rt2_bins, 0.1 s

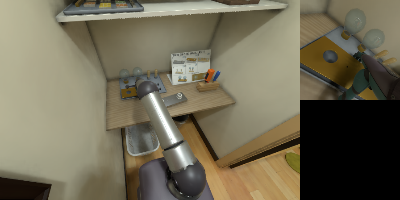R 789 138 858, 3 0 -100, 100 8 3, 96, tips 15 -20 118, 21 124 112, 4 124 114, -13 123 111, -28 111 98. Base. Camera 21 143 1613, 65 -10 -75, -15 -99 0

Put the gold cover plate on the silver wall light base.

0 128 128 128 128 128 128 0 129 137 129 128 124 130 128 126 129 128 127 128 128 128 128 128 128 128
